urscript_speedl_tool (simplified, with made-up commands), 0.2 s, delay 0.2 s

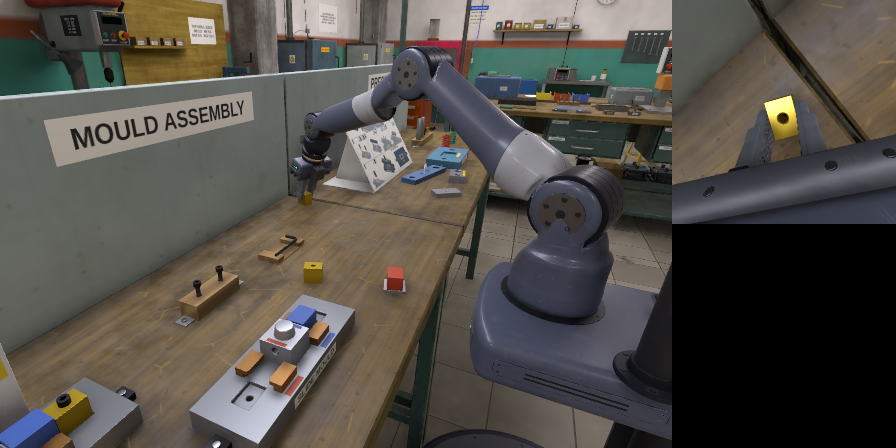R -88 391 1102, -22 94 26, 76 0 65, 25. Base. Camera 423, 0 41 91, 100 -1 0

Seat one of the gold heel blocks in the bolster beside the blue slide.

speedl(in_tool([0.020, 0.000, -0.056, 0.00, 0.00, 0.00]), a=5)
rq_move(255)
set_base([0.000, 0.000, 0.00])
